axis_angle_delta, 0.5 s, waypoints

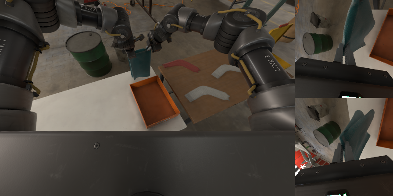R 739 -7 331, 46 38 -80, -75 -32 -58, 7. L 692 106 331, 61 3 -79, -75 -32 -58, 7. Base. Head 0 62. Camera 115 0 772, 47 0 -88, 0 -100 0

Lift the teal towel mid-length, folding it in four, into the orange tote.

right position: -16.0 -6.7 -10.2; rotation: -0.30 0.78 -0.55 0.9; gripper: 0.4
left position: -16.1 -6.6 -10.2; rotation: -0.31 0.95 -0.07 1.2; gripper: 0.4
base: 0.0 0.0 0.0
